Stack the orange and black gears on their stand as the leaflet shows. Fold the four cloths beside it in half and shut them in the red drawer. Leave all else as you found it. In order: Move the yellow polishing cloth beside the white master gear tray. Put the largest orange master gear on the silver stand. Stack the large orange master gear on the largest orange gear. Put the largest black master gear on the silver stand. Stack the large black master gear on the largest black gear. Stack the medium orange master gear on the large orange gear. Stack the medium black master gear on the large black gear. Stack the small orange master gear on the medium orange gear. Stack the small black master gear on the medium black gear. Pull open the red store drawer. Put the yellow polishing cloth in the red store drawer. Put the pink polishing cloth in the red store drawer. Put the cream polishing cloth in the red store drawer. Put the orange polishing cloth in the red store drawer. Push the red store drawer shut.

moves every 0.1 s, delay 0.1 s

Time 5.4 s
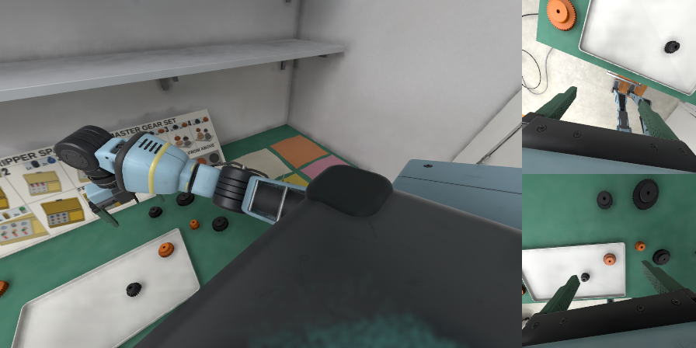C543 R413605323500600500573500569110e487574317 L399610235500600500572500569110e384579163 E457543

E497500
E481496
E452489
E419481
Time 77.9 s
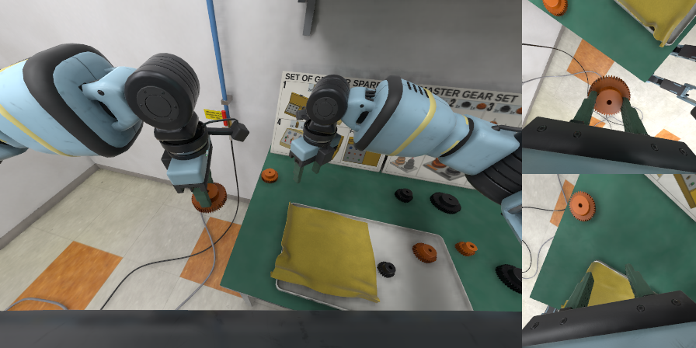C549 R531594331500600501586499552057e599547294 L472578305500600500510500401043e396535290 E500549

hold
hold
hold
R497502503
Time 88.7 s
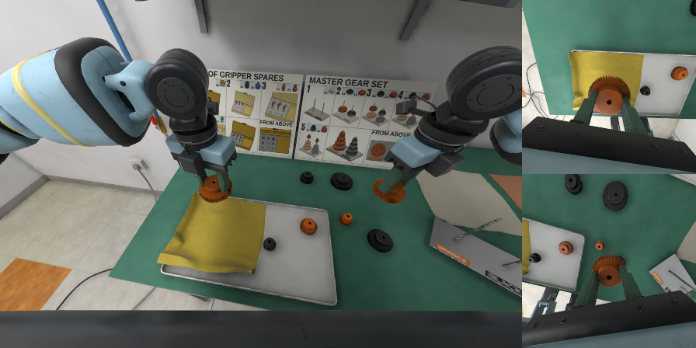C549 R572578309500600500594500535036e633542266 L474578311500600500594499467042e399532292 E500549

B492459490
B493459490
B493459490
B493459491
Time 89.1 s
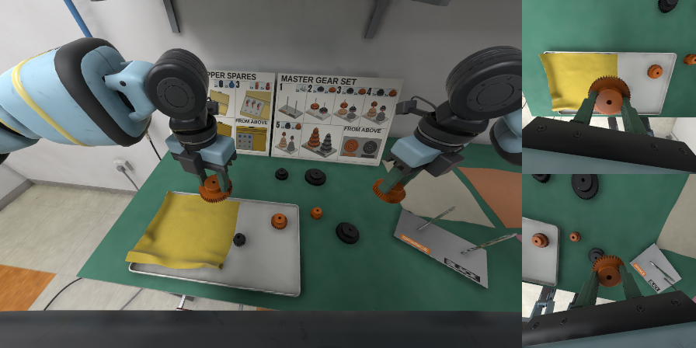C549 R572578310500600500594500535036e633543266 L474578311500600500594500467042e399532292 E500549

B492460491
B492460490
B493460490
B493461491
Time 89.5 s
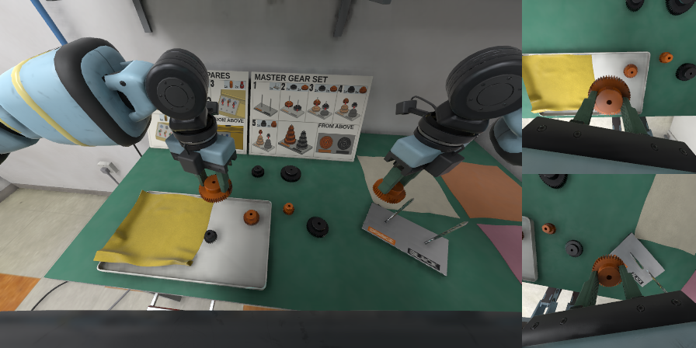C549 R572578310500600500594500535036e633543266 L474578311500600500594500467042e399532292 E500549

B493462491
B493462491
B494463491
B494464492
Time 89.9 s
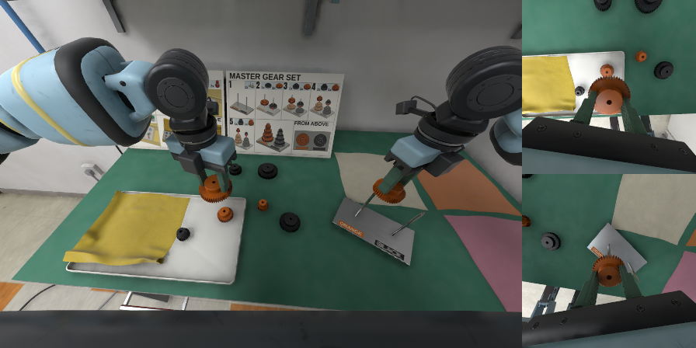C549 R572578310500600500594500535036e633542266 L474578311500600500594500467042e399532292 E500549

B494465492
B494467492
B494468492
B494469493
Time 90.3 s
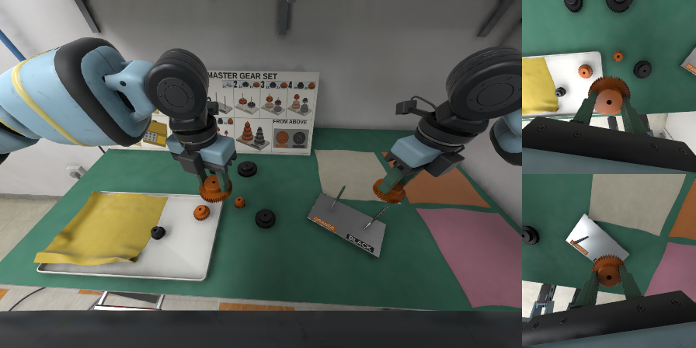C549 R572578310500600500594501535036e632543266 L474578311500600500594500467042e399532292 E500549

B495471493
B495473493
B495474494
B496476495
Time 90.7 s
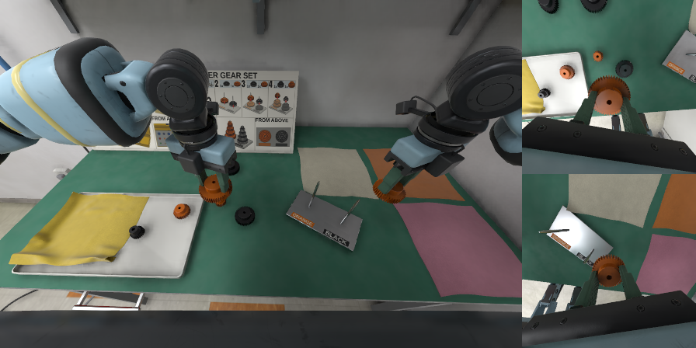C549 R572578310500600500594501535036e632542266 L474578311500600500594500467042e399532292 E500549

B496478495
B496480495
B497482495
B497484496
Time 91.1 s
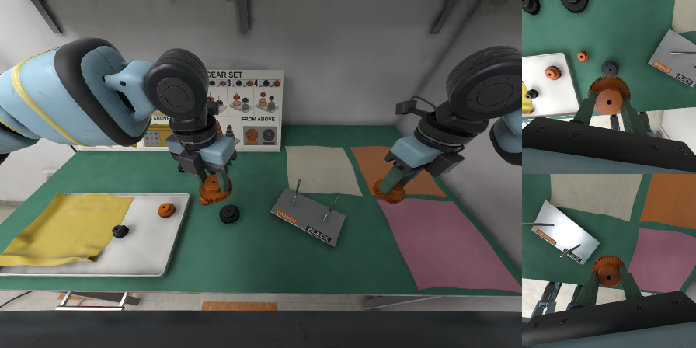C549 R572578310500600500594501535036e632542266 L474578311500600500594500467042e399532291 E500549

B497486497
B498487497
B499490497
B499492498
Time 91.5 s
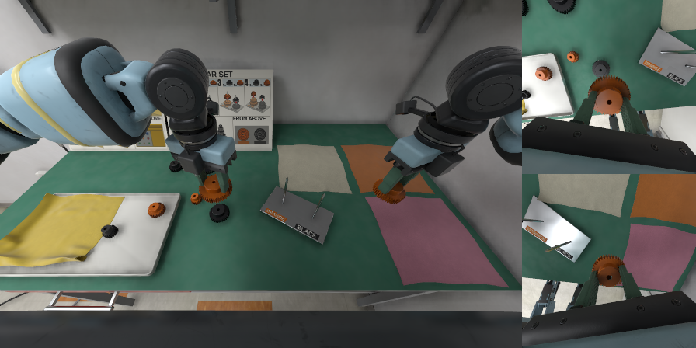C549 R572578310500600500594500535036e633543266 L474578311500600500594500467042e399532292 E500549

B499494499
hold
hold
hold
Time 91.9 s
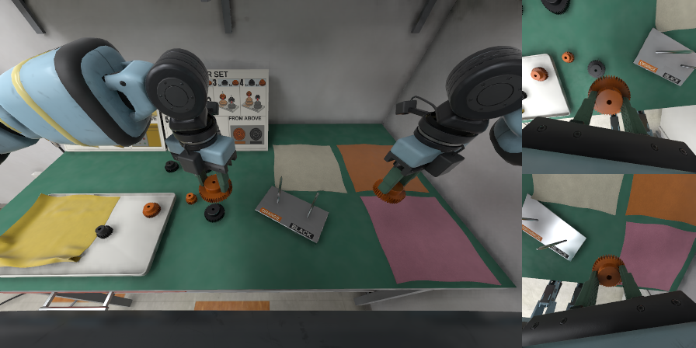C549 R572578310500600500594501535036e632543266 L474578311500600500594500467042e399532292 E500549

hold
hold
hold
hold
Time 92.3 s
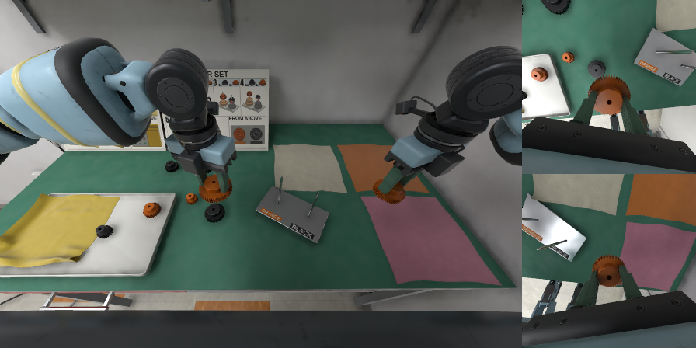C549 R572578310500600500594500535036e633542266 L474578311500600500594499467042e399532292 E500549

hold
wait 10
L504500502500499500500
L509500505500498500500
L516500508500497500500
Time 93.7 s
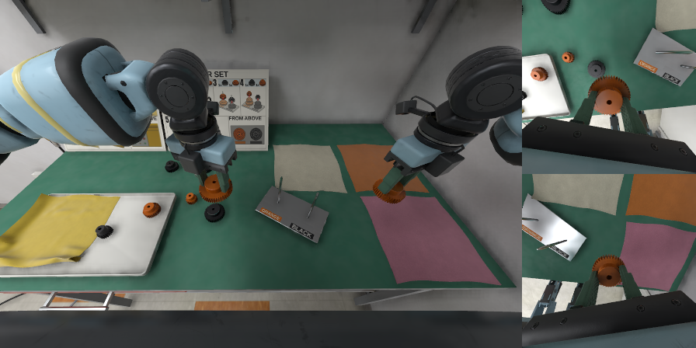C549 R572578310500600500594500535036e633542266 L475578312501600500595499468042e400532292 E500549

L522499512500495500500
L527500515500494500500
L530500517501493500500
L529500515501493500500
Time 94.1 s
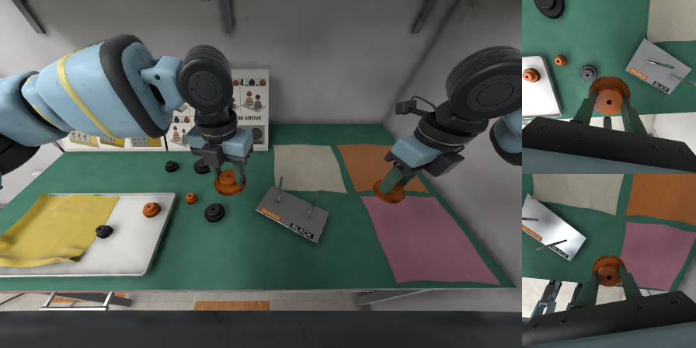C549 R572578310500600500594500535036e633542266 L483578317500600499597500474042e409532296 E500549

L526499513501494500500
L518499510500496500500
L511500507500498500500
L505500503
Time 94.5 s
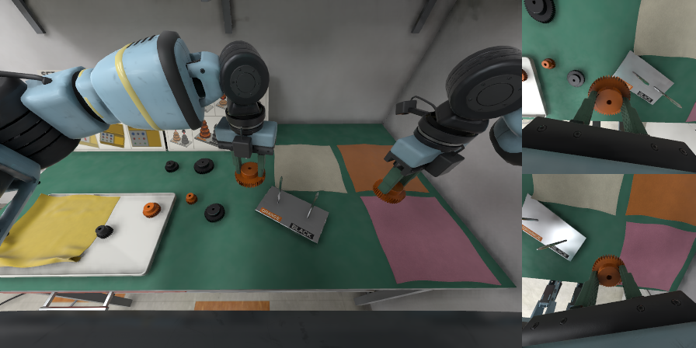C549 R572578310500600500594500535036e632542266 L494578322500600500598500482042e420532299 E500549

hold
hold
hold
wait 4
L503500501
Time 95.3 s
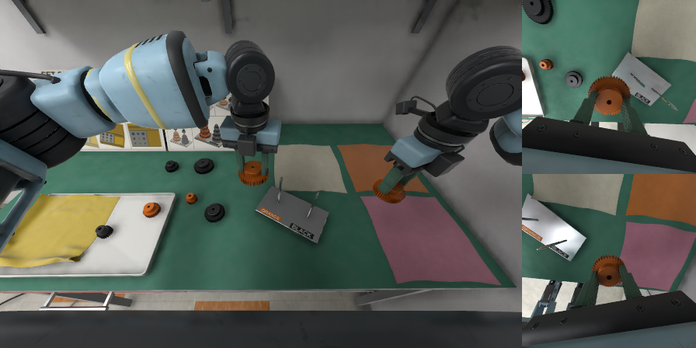C549 R572578310500600500594500535036e633542266 L496578323500600500599500483042e422532299 E500549

L508501501e508497501
L514502501e514497502
L519502502e518497502
L523503503e524501503
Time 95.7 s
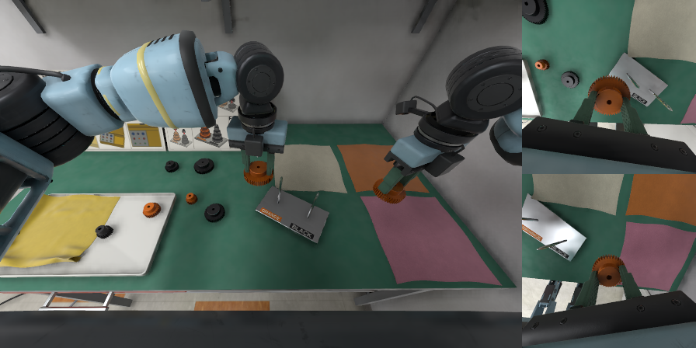C549 R572578309500600500594500535036e633542266 L500579323500600500599500483042e425531300 E500549

L526502503e528501503
L525504502500499500500
L522502502
L516501502501500500500
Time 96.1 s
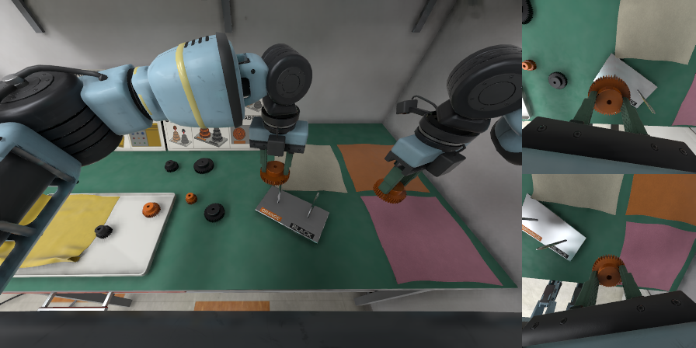C549 R572578309500600500594500535036e632542266 L510579324500600500599500484042e435531301 E500549

L510501501
hold
L501500500
hold
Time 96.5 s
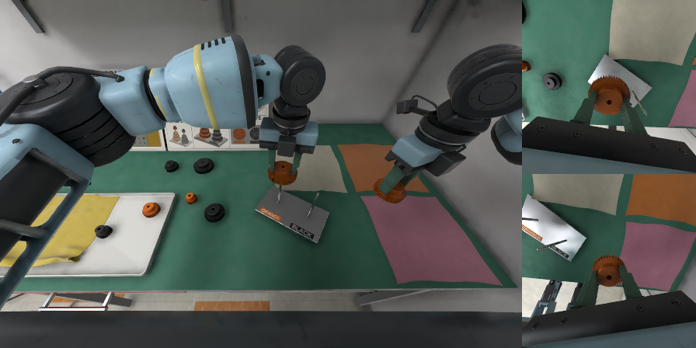C549 R572578309500600500594500535036e633542266 L514580325500600500599500483042e440532301 E500549

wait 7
L500501500
hold
L499503500
L499504500
L500505500
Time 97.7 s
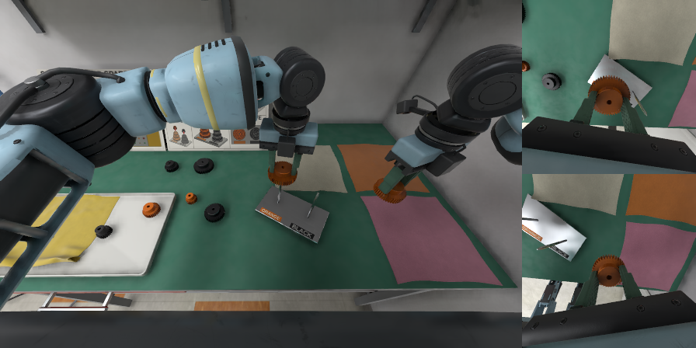C549 R572578309500600500594500535036e633542266 L514581325500600500599500483042e440532301 E500549

L500504500
L500505500
L500505500
L500505499
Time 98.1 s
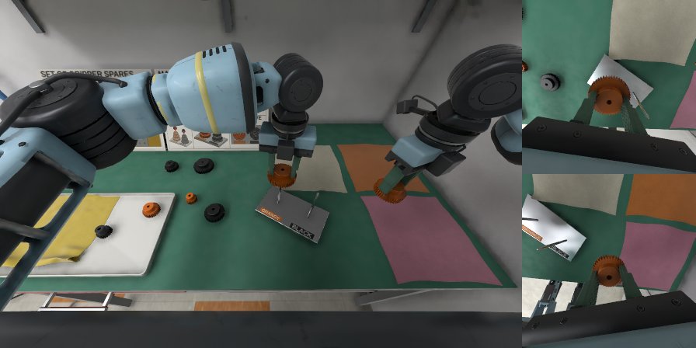C549 R572578309500600500594500535036e633542266 L514583325500600500599500483042e440533301 E500549

L500505499
L500505499
L500505499499500500500
L500505499
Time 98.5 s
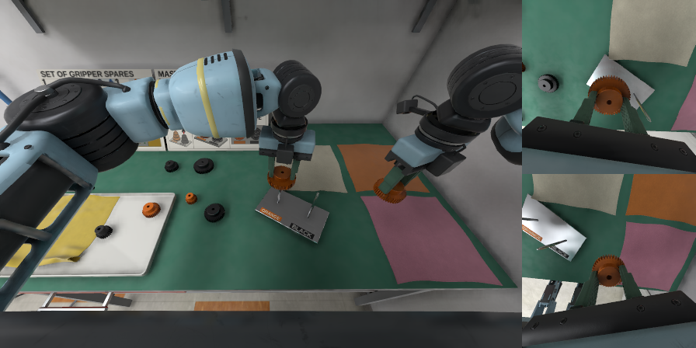C549 R572578309500600500594500535036e632542266 L514585325500600501599500483042e440535301 E500549

L500505499
L500505499
L500505499
L500505499
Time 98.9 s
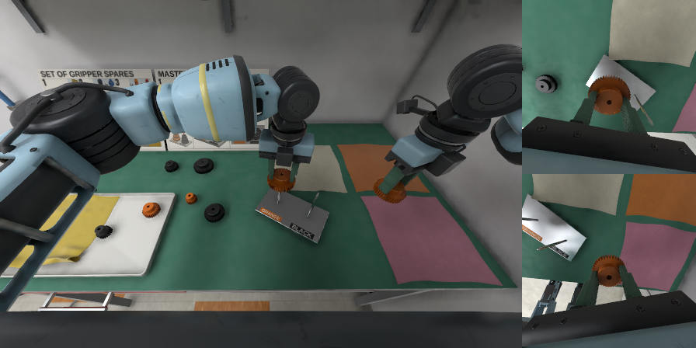C549 R572578309500600500594500535036e633542266 L514587325500600500599500484042e440536301 E500549

L500505499
L500505499
L500504499
hold
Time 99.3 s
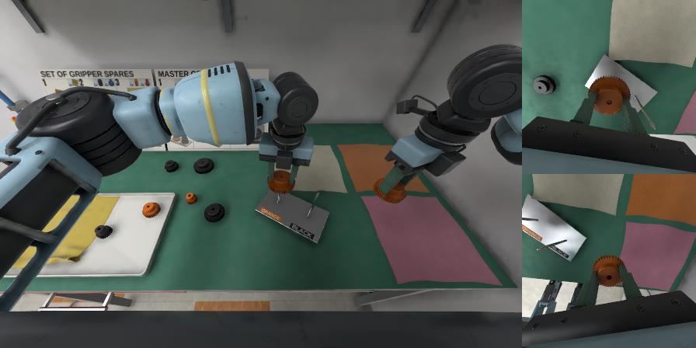C549 R572578309500600500594500535036e633542266 L514590325500600500599500484042e440537301 E500549

L500501499
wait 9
L500500499
L500501499
L500503500
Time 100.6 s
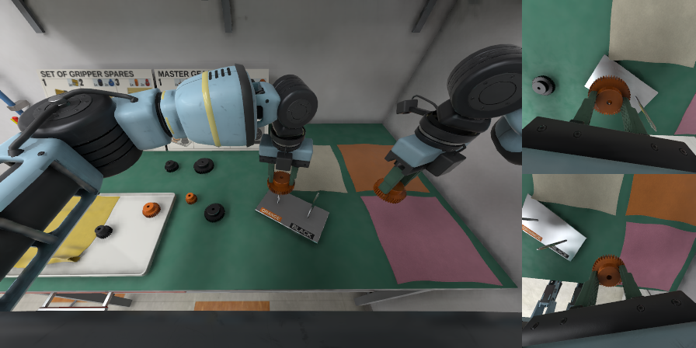C549 R572578309500600500594500535036e633542266 L514590325500600500599500484042e440538301 E500549

L500504500
L500504500
L500504500
L500505500
